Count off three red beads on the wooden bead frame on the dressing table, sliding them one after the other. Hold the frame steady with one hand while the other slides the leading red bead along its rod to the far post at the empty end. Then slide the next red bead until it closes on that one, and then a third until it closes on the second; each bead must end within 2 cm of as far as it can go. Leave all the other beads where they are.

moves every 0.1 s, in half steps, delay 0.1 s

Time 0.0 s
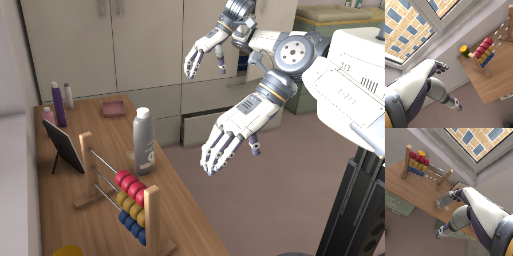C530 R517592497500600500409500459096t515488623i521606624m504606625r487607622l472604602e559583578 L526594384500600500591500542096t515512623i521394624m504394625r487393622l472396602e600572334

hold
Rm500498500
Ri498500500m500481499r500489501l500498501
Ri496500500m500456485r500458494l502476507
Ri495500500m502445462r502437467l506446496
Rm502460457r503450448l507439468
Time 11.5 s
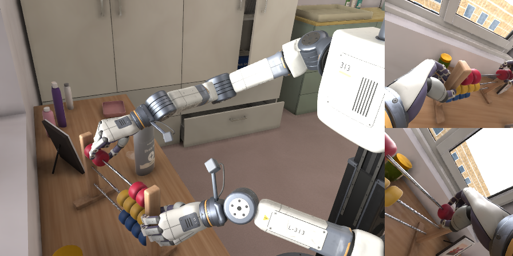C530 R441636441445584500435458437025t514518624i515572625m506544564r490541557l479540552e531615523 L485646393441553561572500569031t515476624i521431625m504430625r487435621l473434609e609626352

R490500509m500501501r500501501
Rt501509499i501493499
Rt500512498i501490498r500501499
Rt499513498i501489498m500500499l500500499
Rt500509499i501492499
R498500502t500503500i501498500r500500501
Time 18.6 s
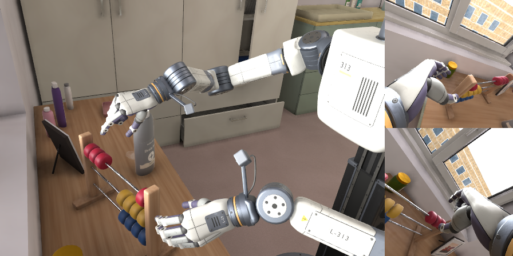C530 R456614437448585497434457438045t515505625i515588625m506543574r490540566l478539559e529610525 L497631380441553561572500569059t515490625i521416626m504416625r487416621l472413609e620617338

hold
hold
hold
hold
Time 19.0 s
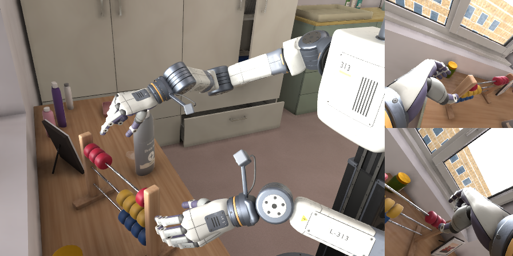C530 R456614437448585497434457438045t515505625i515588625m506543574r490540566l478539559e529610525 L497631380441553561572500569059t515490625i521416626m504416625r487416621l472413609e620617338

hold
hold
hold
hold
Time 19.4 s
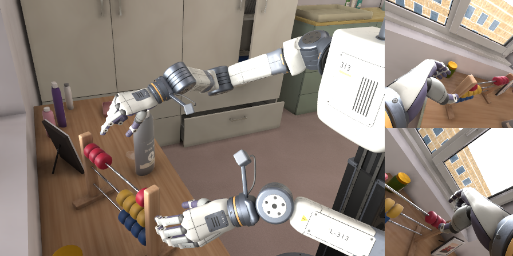C530 R456614437448585497434457438045t515505625i515588625m506543574r490540566l478539559e529610525 L497631380441553561572500569059t515490625i521416626m504416625r487416621l472413609e620617338

done
